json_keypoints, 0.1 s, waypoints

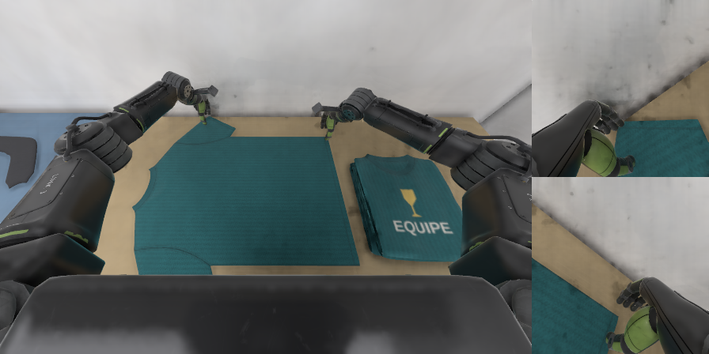R 620 -235 57, 0 -1 -100, 100 0 0, 49, tips 15 16 124, 21 79 125, 4 81 125, -12 81 122, -28 83 110. L 717 255 50, -1 0 -100, -100 0 1, 50, tips 15 -15 124, 21 -80 126, 4 -81 125, -12 -81 122, -27 -83 109. Base. Head 0 57. Camera 94 0 550, 54 0 -84, 0 -100 0
{"right": {"points": [619.8, -234.3, 177.2, 585.4, -235.1, 57.1, 654.7, -235.3, 57.2], "thumb": [14.9, 15.7, 124.4], "index": [20.9, 79.1, 125.2], "middle": [4.2, 81.0, 125.3], "ring": [-12.2, 80.9, 121.6], "little": [-27.9, 82.6, 109.6]}, "left": {"points": [717.3, 254.7, 169.7, 681.6, 255.1, 49.9, 751.7, 255.3, 49.5], "thumb": [15.0, -15.2, 124.2], "index": [20.8, -79.7, 125.6], "middle": [4.2, -80.8, 125.3], "ring": [-12.2, -81.3, 121.5], "little": [-26.9, -82.8, 109.0]}, "base": [0.0, 0.0, 0.000], "head": [0.001, 1.001]}

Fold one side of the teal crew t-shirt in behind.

{"right": {"points": [620.5, -234.5, 169.4, 586.9, -235.3, 49.3, 654.9, -235.5, 49.6], "thumb": [14.2, 13.5, 124.6], "index": [20.9, 79.3, 126.2], "middle": [4.2, 79.4, 125.3], "ring": [-12.3, 80.8, 121.6], "little": [-27.9, 83.6, 109.7]}, "left": {"points": [719.6, 254.0, 161.0, 685.3, 254.5, 41.0, 753.4, 254.8, 40.9], "thumb": [14.9, -14.5, 124.5], "index": [20.9, -78.5, 125.6], "middle": [4.2, -80.2, 125.3], "ring": [-12.3, -79.7, 121.5], "little": [-27.0, -82.9, 109.0]}, "base": [-0.3, -0.2, 0.000], "head": [-0.014, 1.001]}
